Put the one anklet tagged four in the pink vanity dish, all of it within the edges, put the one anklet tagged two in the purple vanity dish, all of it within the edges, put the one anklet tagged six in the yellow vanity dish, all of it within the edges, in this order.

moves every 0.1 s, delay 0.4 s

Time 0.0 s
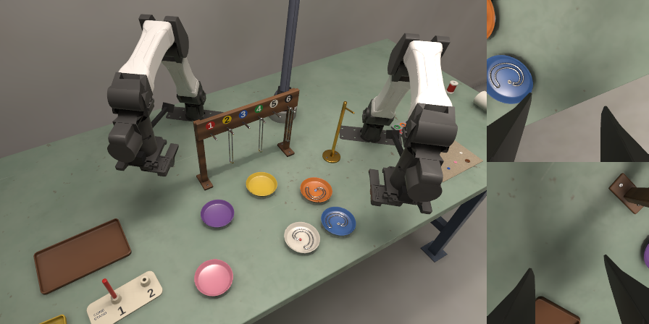C547 R443672411501600502598499481075 L588673384499600502598501482075

hold
L498498501498502500500
L494495503494505500495
L488492507490509501500
L480489510487513503497
L475489512486515505500
L473492513486516507496
L471494515487516508500
L470496515487516509497
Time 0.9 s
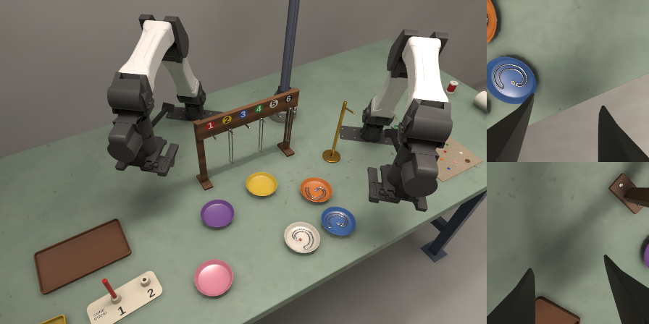C547 R443672411501600502598499481075 L583672386497600492596501472067

L469496516488516511500
L470496517490517512497
L470495517491517512500
L470496516492517513497
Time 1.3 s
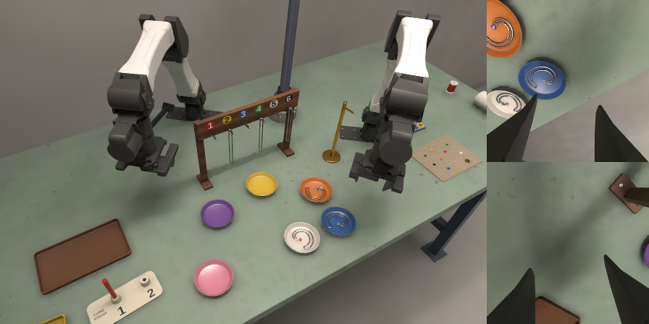C547 R443672411501600502598499481075 L573670391484596477588503453060

L470497517493517514500
L471497517494517514497
L471497517495516514500
L471497517496517515497
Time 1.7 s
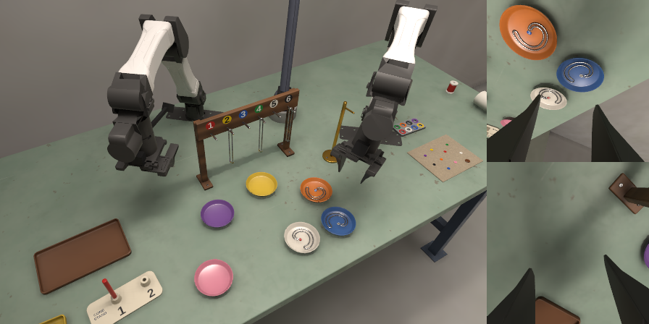C547 R443672411501600502598499481075 L562668397464589472575509435054

L472497517497517515500
L472497517498517515497
L471498518499517515500
L472499518500517515497
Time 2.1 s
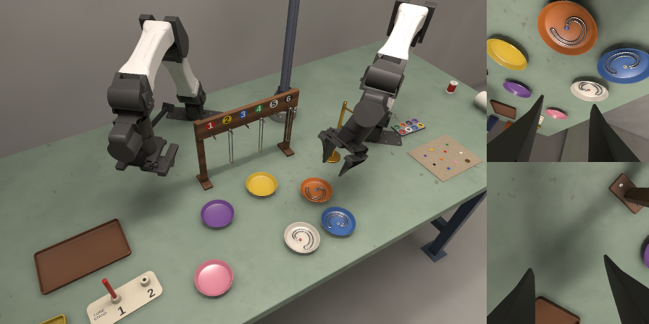C547 R443672411501600502598499481075 L551668403443579477557518420048

L473499518501517514500
L474500517503517513497
L473503518505517513500
L473504518506517513497
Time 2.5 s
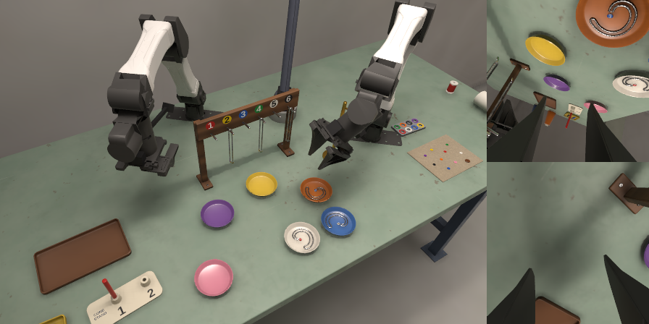C547 R443672411501600502598499481075 L540667410425566490535526410042

L474503518507518512500
L475503518508518512500
L477500514507516510500
L480496509504513509500
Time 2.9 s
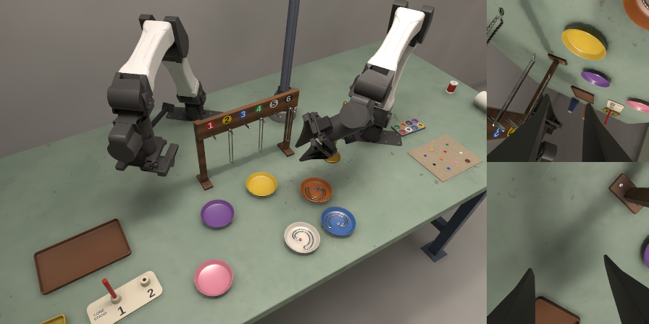C547 R443672411501600502598499481075 L532666415416553507513533407036

L485495504502508507500
hold
L495498500500502502500
hold
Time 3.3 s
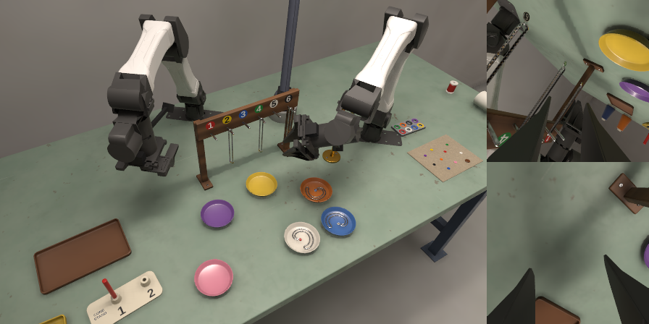C547 R443672411501600502598499481075 L524668421414540531489544411036

hold
L493499503501502502500
L488499508502503505500
L481500512503503508500
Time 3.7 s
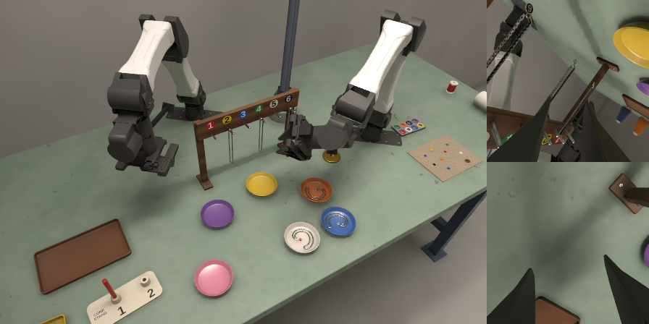C547 R443672411501600502598499481075 L522667422414537535483544412036

L478504517505504509500
L477506519507504509500
L479505517507504508500
L484504514506504506500
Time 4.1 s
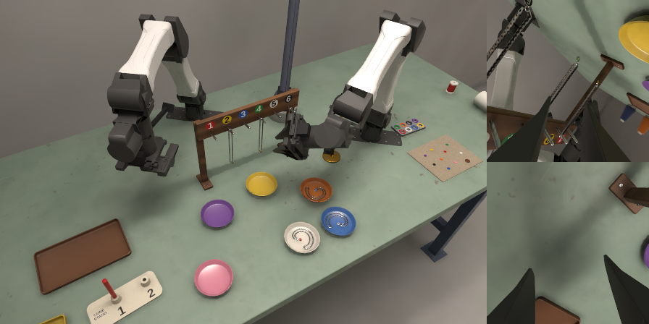C547 R443672411501600502598499481075 L516666424412529537478544413036

L489503512505503504500
L494504509504503503500
L498504507
L500505505
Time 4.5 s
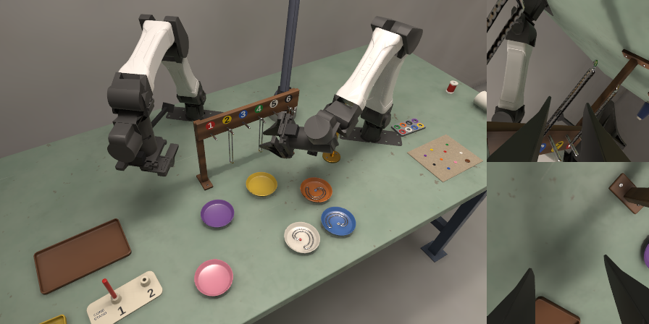C547 R443672411501600502598499481075 L509666429411518541471546416036

L501505505501501499464
hold
hold
hold
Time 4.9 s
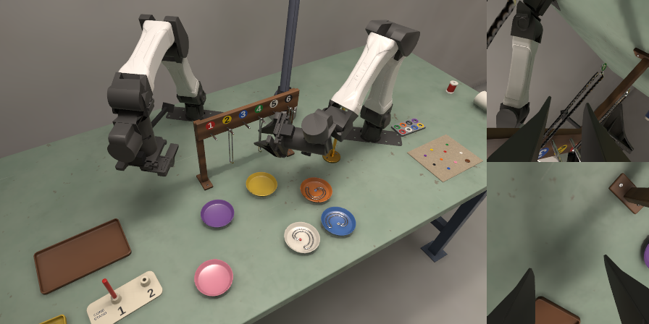C547 R443672411501600502598499481075 L507666430411515543468547418036

hold
hold
hold
hold
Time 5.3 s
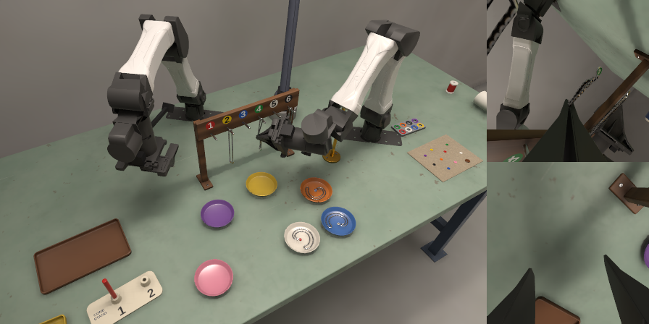C547 R443672411501600502598499481075 L508666430411515543468547418001

hold
hold
hold
hold
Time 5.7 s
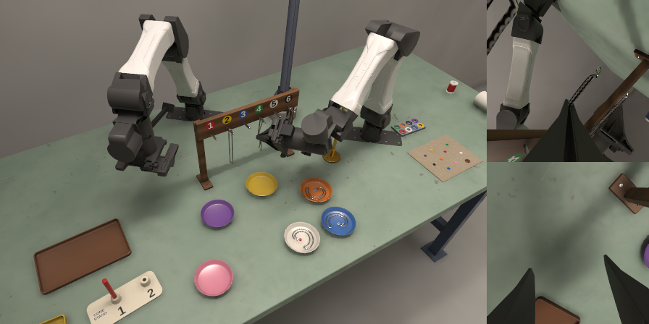C547 R443672411501600502598499481075 L508666430411515543468547418001

hold
hold
hold
hold
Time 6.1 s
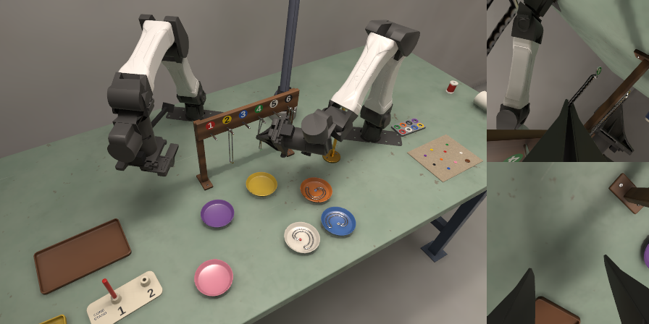C547 R443672411501600502598499481075 L508666430411515543468547418001

hold
hold
hold
hold
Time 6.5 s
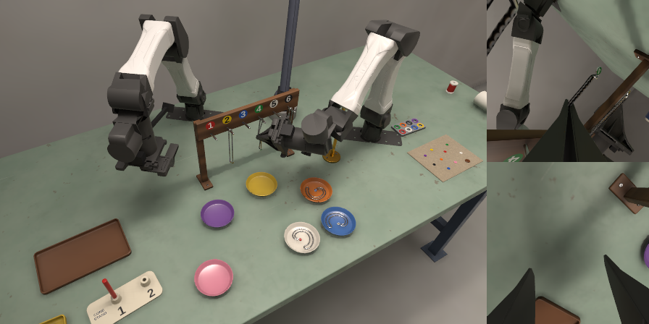C547 R443672411501600502598499481075 L508666430411515543468547418001

hold
hold
hold
hold
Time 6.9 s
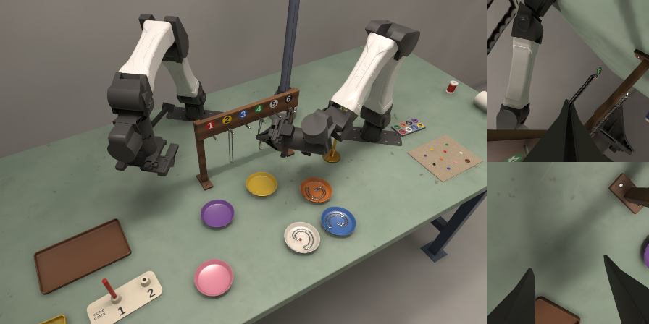C547 R443672411501600502598499481075 L508666430411515543468547418001

hold
hold
hold
hold
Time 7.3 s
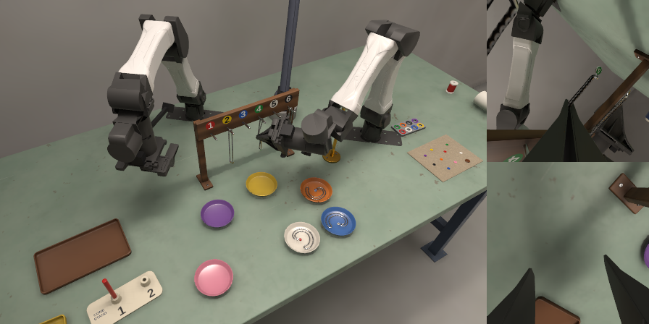C547 R443672411501600502598499481075 L508666430411515543468547418001

hold
hold
hold
hold
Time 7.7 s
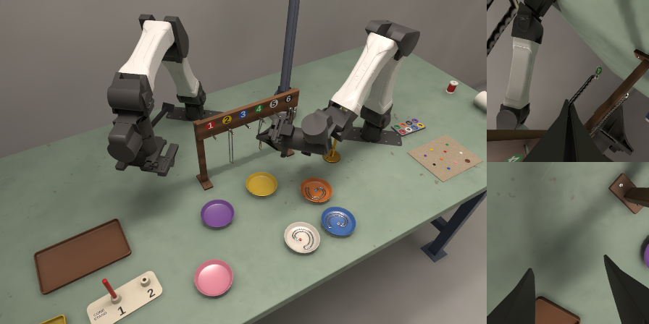C547 R443672411501600502598499481075 L508666430411515543468547418001

hold
hold
R507491494494499501500 L503497496
R514482487488498503495 L507490487
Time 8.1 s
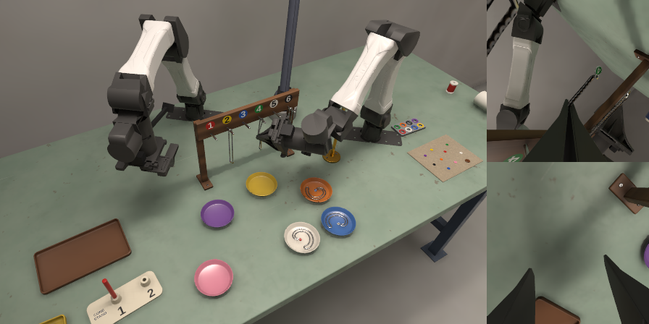C547 R443672411501600502598499481075 L508666430411515543468547418001

R522469478481498503500 L510483479498498497500
R527460474478498502497 L512476471495495497500
R529453471476498501500 L514470468492493496500
R530448470475498501497 L515466466489491494500
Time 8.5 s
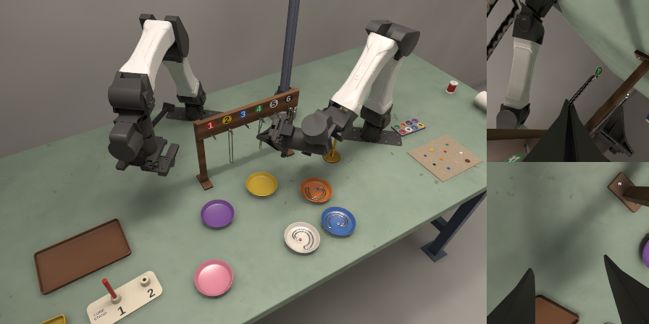C547 R445670409500600496598499483070 L509665429411516543469549418001

R532446472475498500500 L515464464487489493500
R534445474475498499497 L514463461487489494500
R536445476475498498500 L510461454486489496500
R538446477475498498497 L504460448484489498500
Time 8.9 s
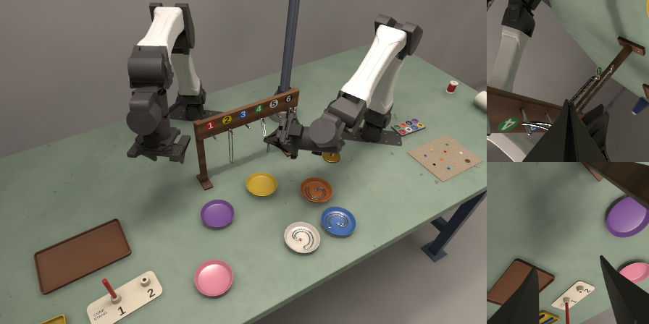C547 R456656399499596470599497486064 L514658418410526535479545413001

R539449480475499498500 L496462445484490498500
R541453483475499498497 L493466445486490497500
R542458487474500498500 L492468444487490496500
R541466492475499498500 L493470447487490496500
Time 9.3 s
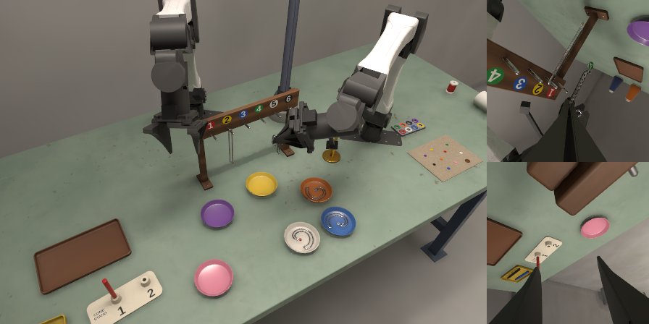C547 R471637388503581442599491492058 L517642399408536514496526404001

R540477496477499499500 L494476453489492496500
R540485498477498500495 L496484461491493496500
R538494500478497500500 L499494475
R536500502478496501500
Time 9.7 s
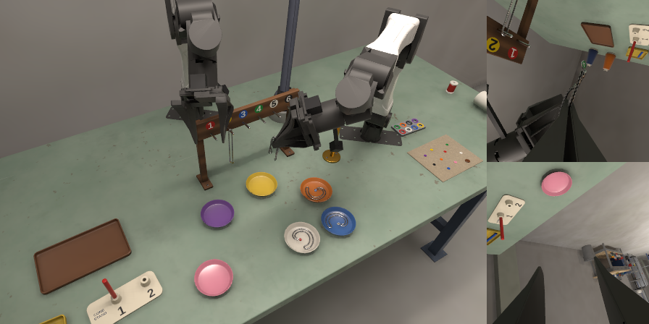C547 R487624383506559420599488498055 L513628379408540496508508401001

R533503502478495501500
R531506501478493502497
R528509499479492503500
R526512497479491503500
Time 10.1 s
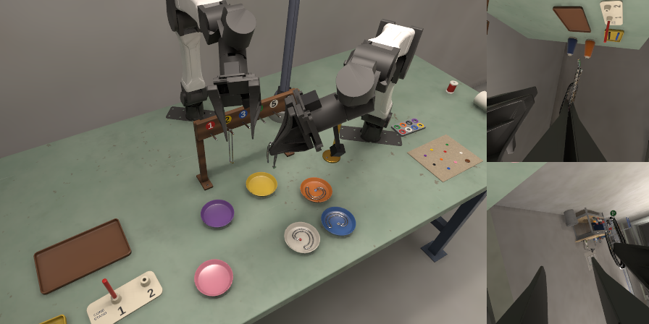C547 R502624382509535407599490506050 L512625372409541490512503401001

R521511496482492502500
R517510495486493502500
R511510496492496502500
hold
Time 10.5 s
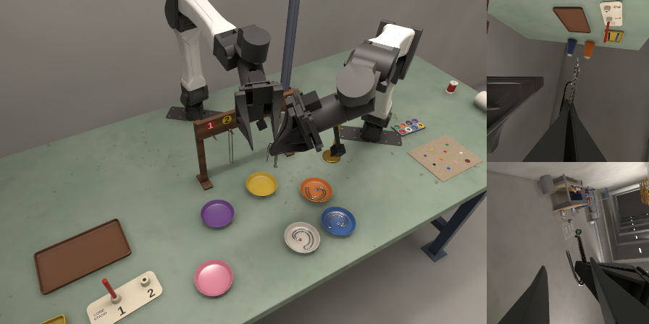C547 R512629380517513402598495517047 L512625372409541490512503401001

hold
hold
hold
hold
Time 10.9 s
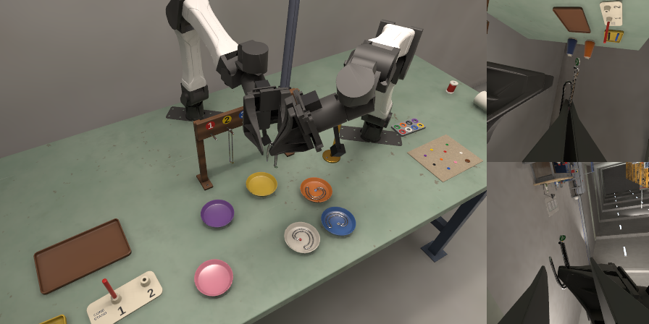C547 R515629379522498402598499522047 L512625372409541490512503401001

hold
hold
hold
hold
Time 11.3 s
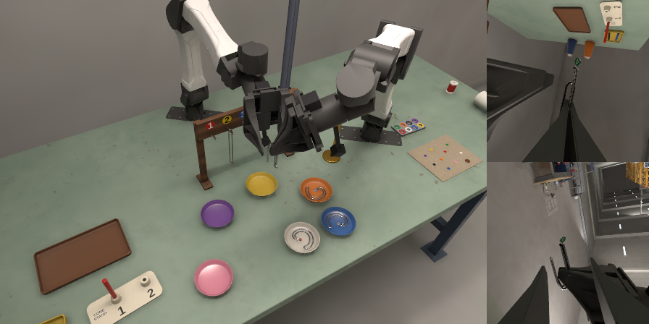C547 R515629379522498402598499522047 L512625372409541490512503401001

hold
hold
hold
hold
